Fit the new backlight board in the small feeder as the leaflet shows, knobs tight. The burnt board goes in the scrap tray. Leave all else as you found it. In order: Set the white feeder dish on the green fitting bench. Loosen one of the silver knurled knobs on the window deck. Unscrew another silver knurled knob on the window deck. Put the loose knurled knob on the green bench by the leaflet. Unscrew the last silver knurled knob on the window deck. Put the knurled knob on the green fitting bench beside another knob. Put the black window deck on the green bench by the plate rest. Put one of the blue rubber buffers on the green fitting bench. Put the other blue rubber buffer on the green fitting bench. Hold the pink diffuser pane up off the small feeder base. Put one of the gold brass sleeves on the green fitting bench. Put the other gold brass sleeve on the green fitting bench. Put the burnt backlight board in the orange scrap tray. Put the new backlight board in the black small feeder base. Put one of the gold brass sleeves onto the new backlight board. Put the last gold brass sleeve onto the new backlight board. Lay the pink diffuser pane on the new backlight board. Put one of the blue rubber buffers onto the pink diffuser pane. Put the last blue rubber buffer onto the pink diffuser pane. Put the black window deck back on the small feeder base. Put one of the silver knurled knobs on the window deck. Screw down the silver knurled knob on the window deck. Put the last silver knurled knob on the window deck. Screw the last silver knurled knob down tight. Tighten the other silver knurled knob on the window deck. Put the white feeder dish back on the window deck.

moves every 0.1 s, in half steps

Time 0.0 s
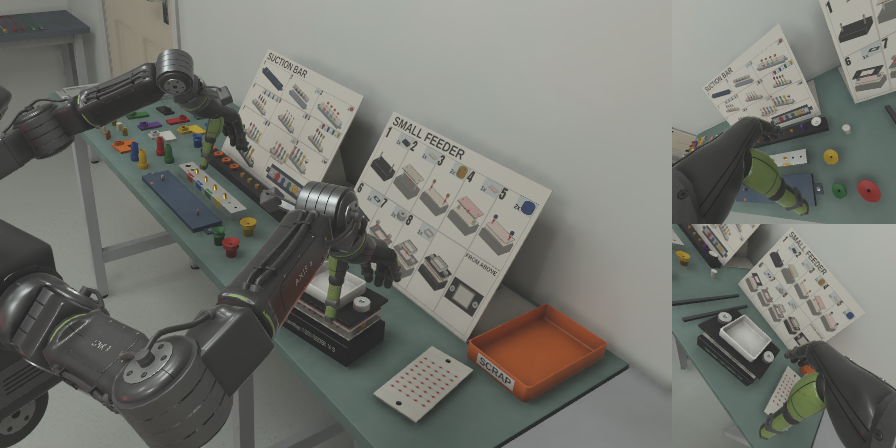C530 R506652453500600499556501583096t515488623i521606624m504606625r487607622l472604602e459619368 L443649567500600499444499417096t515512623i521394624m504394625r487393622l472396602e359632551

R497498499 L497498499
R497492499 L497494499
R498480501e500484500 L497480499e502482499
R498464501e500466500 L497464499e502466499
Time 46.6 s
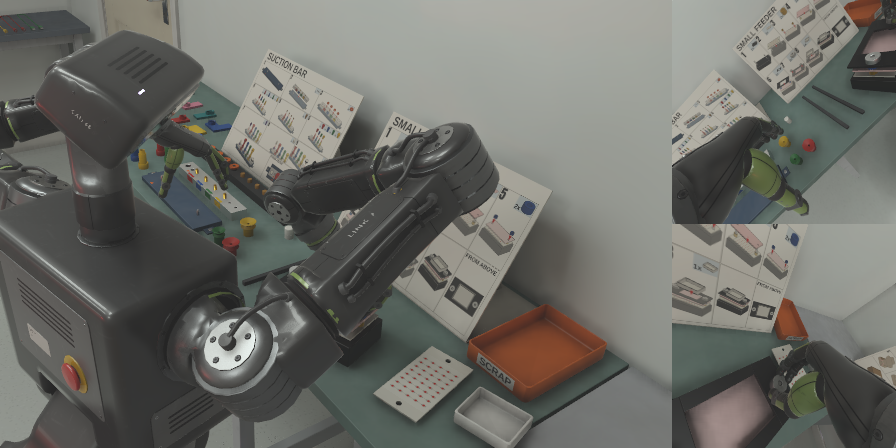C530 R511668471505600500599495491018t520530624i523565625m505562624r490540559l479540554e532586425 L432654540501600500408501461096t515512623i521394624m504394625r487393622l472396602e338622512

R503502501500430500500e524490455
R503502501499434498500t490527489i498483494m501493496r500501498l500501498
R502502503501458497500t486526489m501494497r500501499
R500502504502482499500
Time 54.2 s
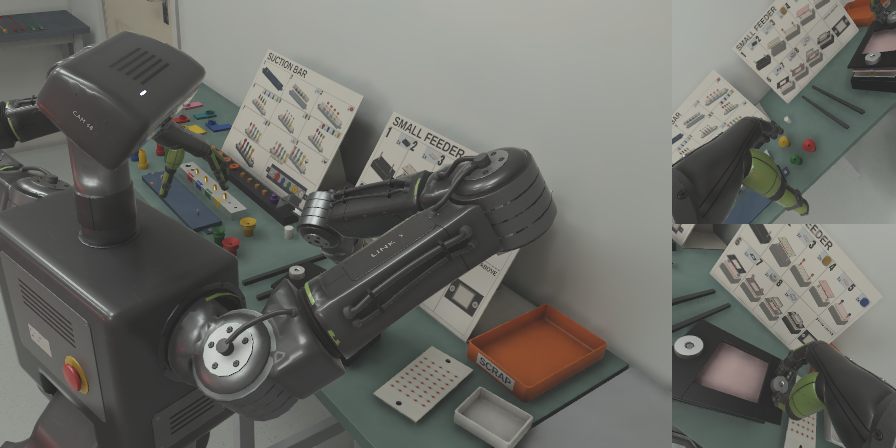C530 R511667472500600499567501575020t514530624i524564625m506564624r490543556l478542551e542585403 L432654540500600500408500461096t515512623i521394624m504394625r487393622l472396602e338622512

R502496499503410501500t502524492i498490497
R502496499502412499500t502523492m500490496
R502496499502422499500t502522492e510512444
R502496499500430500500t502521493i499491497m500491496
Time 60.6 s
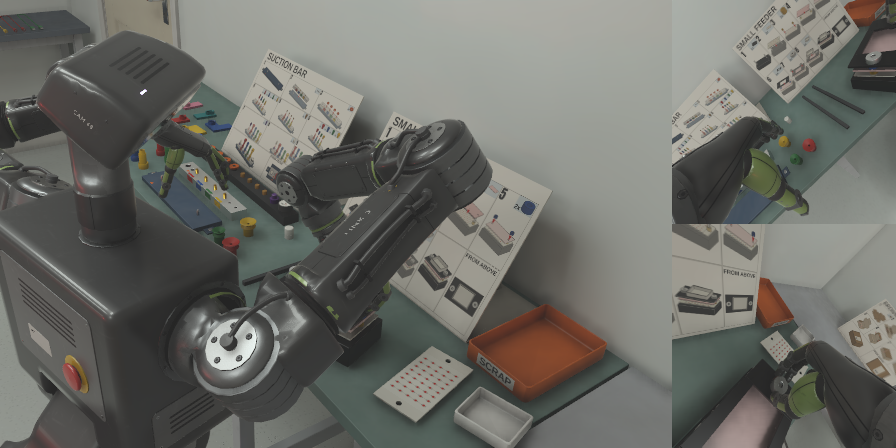C530 R512667472500600500594500466019t516529624i524563626m505563625r490540564l479539557e530586428 L432654540500600500408500461096t515512623i521394624m504394625r487393622l472396602e338622512

R501498497502410499500t501521493i498487496m500490496r500500497l501500497e524486455
R501498497502408499500t500519494i498488497m500491497r500500497l500500498
R501498497500408500500t500518495i498489497m500492497r500500497l500500498
R501498497500408500500t500515496i498491498m500493498r500500497l500500498e541504425
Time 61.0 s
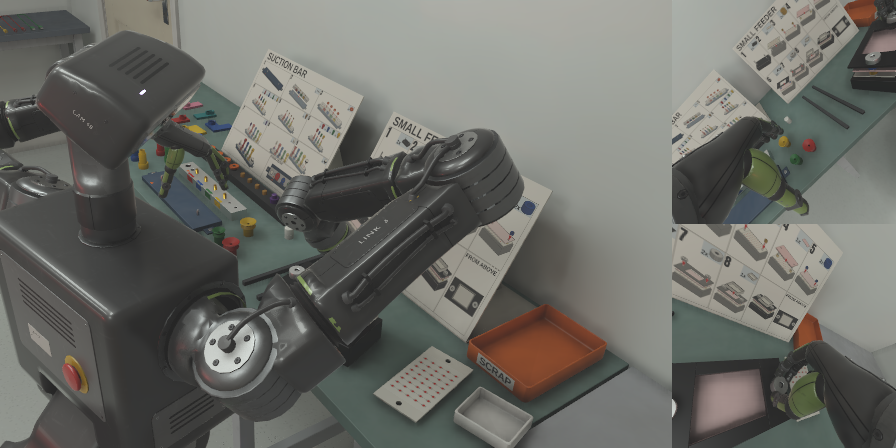C530 R511667472500600500594500533020t516529624i524563626m506563625r490540560l479539555e537584416 L432654540500600500408500461096t515512623i521394624m504394625r487393622l472396602e338622512

R501498497500408500500t499511497i499492498m500495498l500501498
R501498497500408500500t499509498i499494498m500496499r500501498l500501498
R501498497500410500500t499507498i499495498m501497499e540526409
R501498497502410499500t499505499m501498500r499502499l500501499
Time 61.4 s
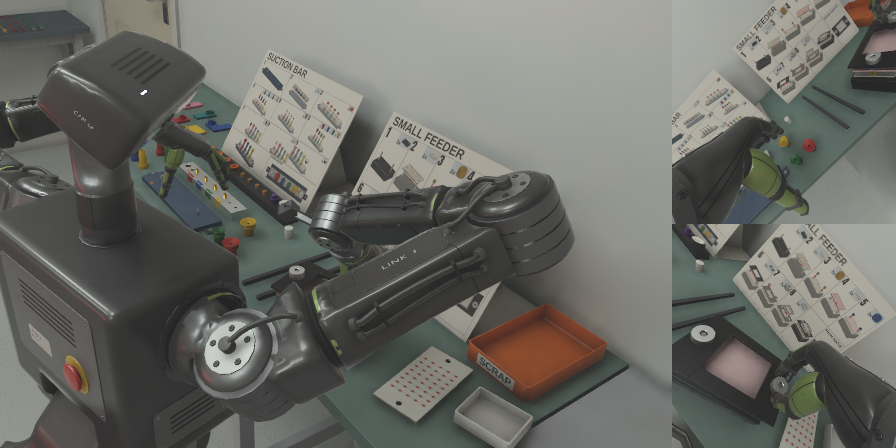C530 R511667472500600500552500585021t516528624i524563626m506563625r491541558l479540552e545588398 L432654540500600500408500461096t515512623i521394624m504394625r487393622l472396602e338622512

R501498497501416502500t499504499i500496499r499501501l500501501e520520426
R502498496499422503500t499507499i499494499m500496499e506502445
R501498497500428500500t499508498m500496498r500501500
R501498497501436502500t499507498
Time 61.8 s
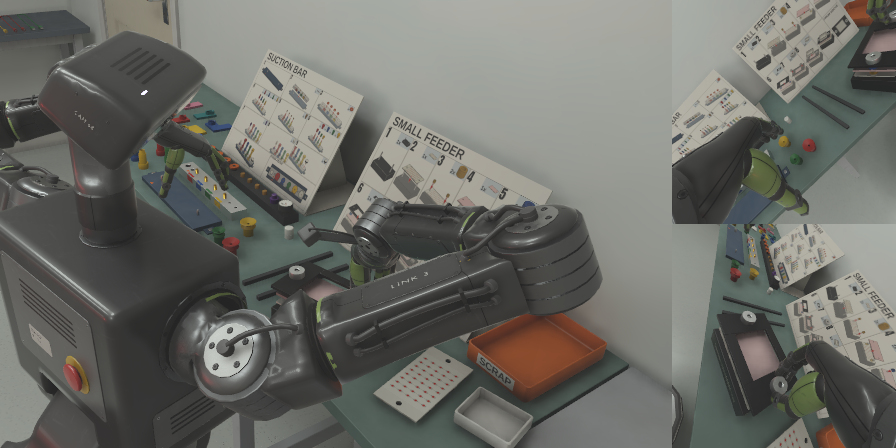C530 R511667472501600500495500600021t515528625i524564626m506564626r490542558l478541553e548590386 L432654540500600500408500461096t515512623i521394624m504394625r487393622l472396602e338622512

R502498499501442502500t499505498i499495498m500497498e517538482
R502498499500440500500t500504499i500496499m500497499r500499501e529568489
R503498498500434500500t500506499i500496499l501499501e531590497
R502498496501428502500t500511497i499493498m500495498
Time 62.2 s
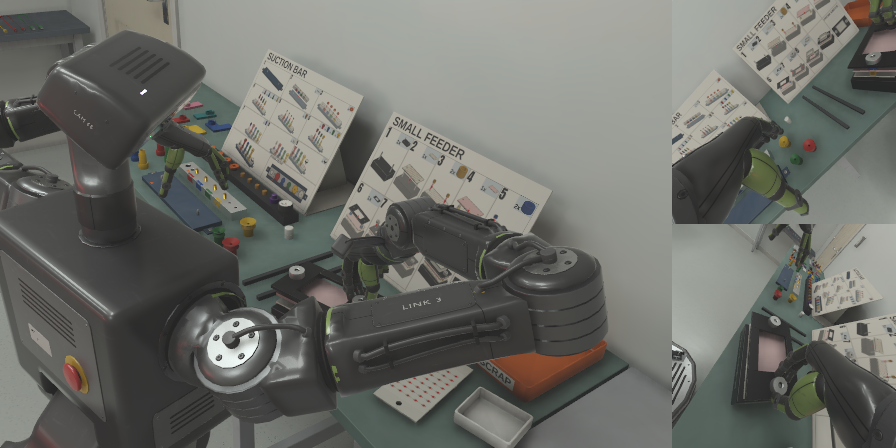C530 R511667472500600500452501588022t515527624i525563626m506564625r490542559l478541553e553603384 L432654540500600500408500461096t515512623i521394624m504394625r487393622l472396602e338622512

R502498496501420502500t500516496i498490497m500492497r500501499l500500499
R501498497500412500500t500513497i498491497m500493497r500501498
R501498497502408499500t500511497l500501498
R501498497502406499500t500510498i498492498m499494498r500501498
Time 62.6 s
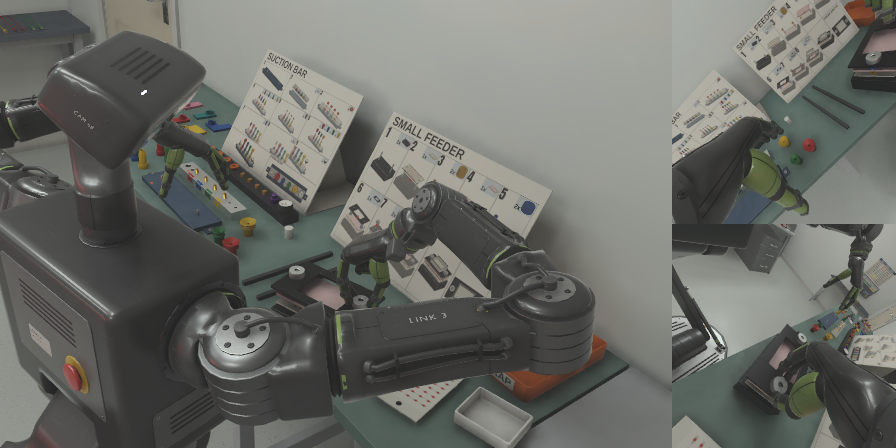C530 R511667472499600500414500550020t515528624i524563626m507564625r490542558l478541552e554614393 L432654540500600500408500461096t515512623i521394624m504394625r487393622l472396602e338622512

R501496497502406499500t500509498i499493498m499495498e487512581
R501498497500406500500t500508498
R501498497499408498500t500507498i499494498m500496498
R501498497501408497500t499506499m501496499e471496579
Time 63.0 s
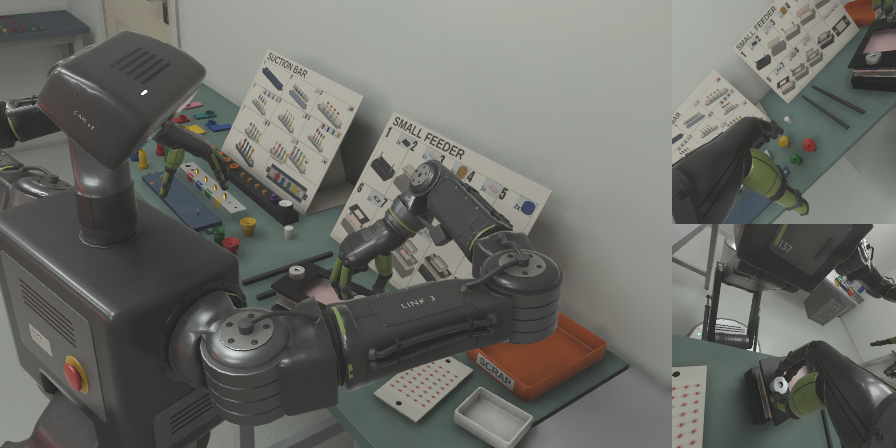C530 R511667472499600500403499475021t515528624i524563626m506564625r490543556l478542551e551617410 L432654540500600500408500461096t515512623i521394624m504394625r487393622l472396602e338622512

R501498497502408499500r500500501e466484575
R501498497500410500500t500509498i499493498m500495498
R501498497499438498500t500508498i499494498m500495498r499500500
Rt500507498m500496498
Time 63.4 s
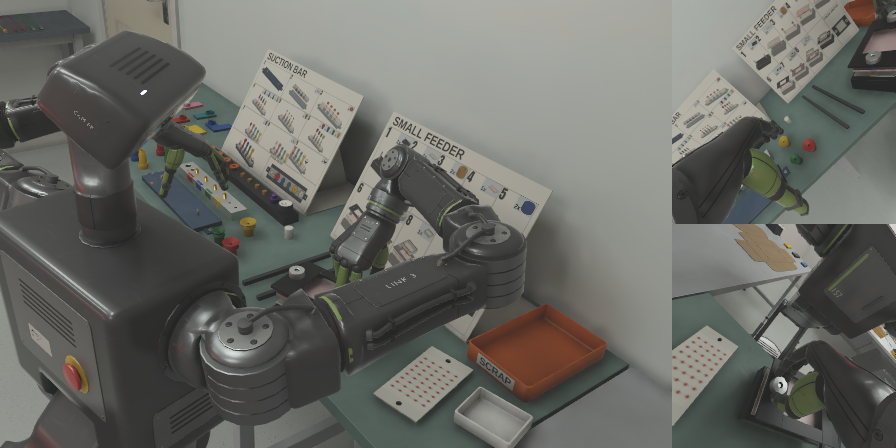C530 R511667472500600500434499425021t515528625i524563626m506563625r490543557l478542551e545615423 L432654540500600500408500461096t515512623i521394624m504394625r487393622l472396602e338622512

Rt499506499i499495499m500497499
R501498497500500500500r500500501l500500501
Rt500509498i499494498m500495498
Rt500507498i499495498m500496498r501500500
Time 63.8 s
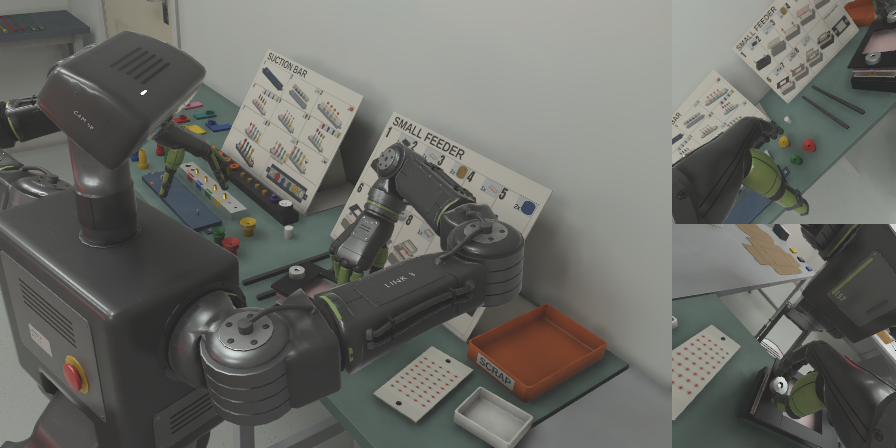C530 R511667472500600499436499423021t515528625i524563626m506564625r490543558l478542552e545615423 L432654540500600500408500461096t515512623i521394624m504394625r487393622l472396602e338622512

R501498497500510500500t500503499i499498499m500498499r500500499l500500499
R501498497500526500500t500499500i500501500m500501500e508494483
R501498497500558500500t500497500i500503500m500503500
R501498497500592500500t500495500i500505500m500505500e532498433
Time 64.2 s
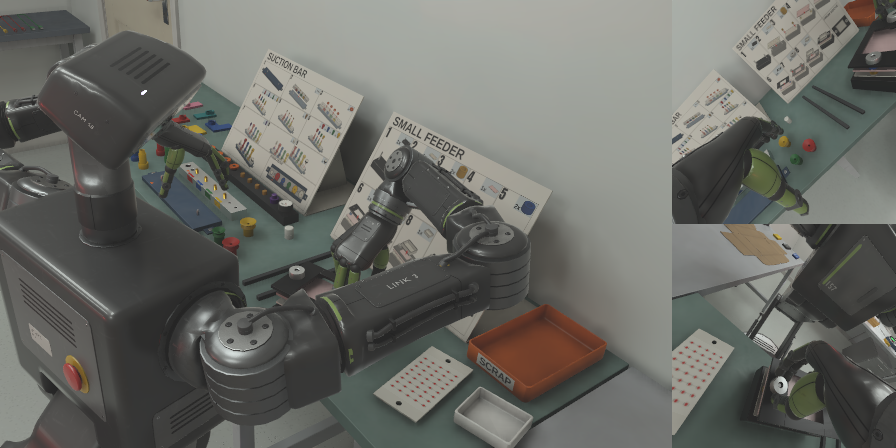C530 R511667472500600499420500439025t514526624i525565626m506566625r490543557l478541551e547615419 L432654540500600500408500461096t515512623i521394624m504394625r487393622l472396602e338622512

R501498497500610500500t501494500i499508500m500506500r500499502l501498502
R501496497501614502500t500498500i499505500r500497504l501498503e532490400
R501496497503614501500m500502500r500498506l501498506
R501498497501612502500t500501500r500500504
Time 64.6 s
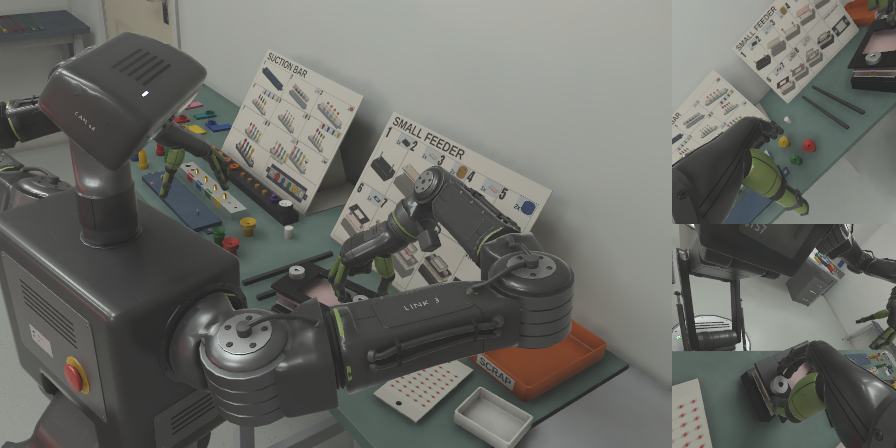C530 R512667472500600499400500507035t515522624i524572626m507571625r490540560l478539554e553613399 L432654540500600500408500461096t515512623i521394624m504394625r487393622l472396602e338623512

R499498498501606502500i500499500r500500503e507470416
R499498498501600502500r500500502l500500502
R499496498503590501500r500500502e488440451
R498498497503576501500r500500502l500500502
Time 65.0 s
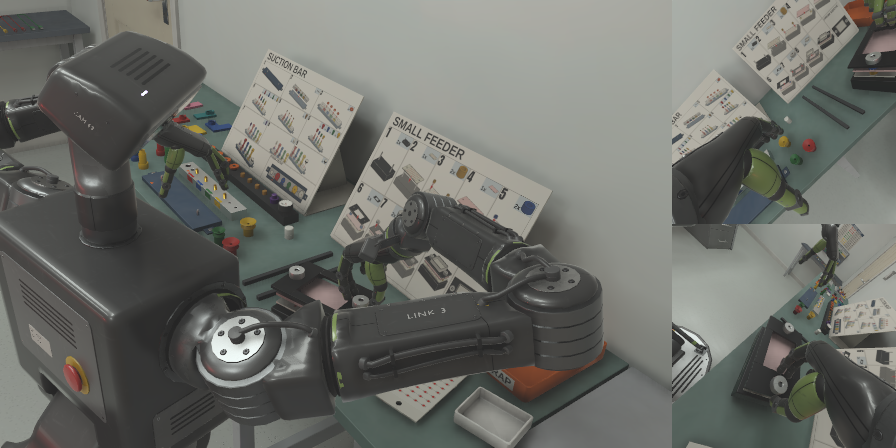C530 R512667472500600499433500574034t515522624i524571626m507571625r490540564l478539558e553604385 L432654540500600500408500461096t515512623i521394624m504394625r487393622l472396602e338622512

R499496498500566500500r500500502
R499498498500564500500e486460497
R499500498500564500500e497490502
R501500497500566500500e508522509
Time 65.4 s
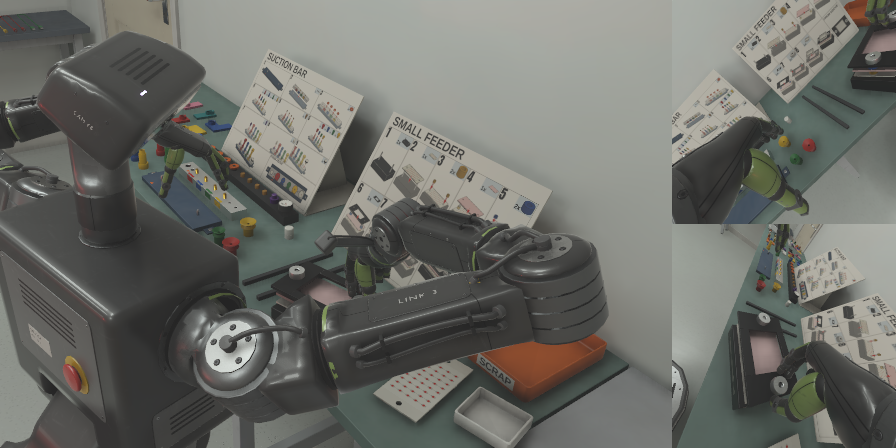C530 R511667472500600500482500598034t515522624i524571626m507571625r490540566l478539560e551597384 L432654540500600500408500461096t515512623i521394624m504394625r487393622l472396602e338622512

R502498499500568500500e511530521
R502498499500574500500
R500500500500586500500
R500498500500598500500
